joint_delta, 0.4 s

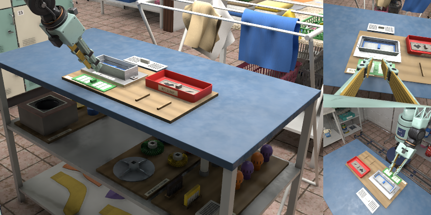R joints -33 42 121 53 -23 -23, 766 361 92, 58 1 -82, 1 -100 -1, 36. Torso joints 164. Camera -171 -772 645, 68 57 -45, 65 -76 0

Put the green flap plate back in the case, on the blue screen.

R499511500493498511500
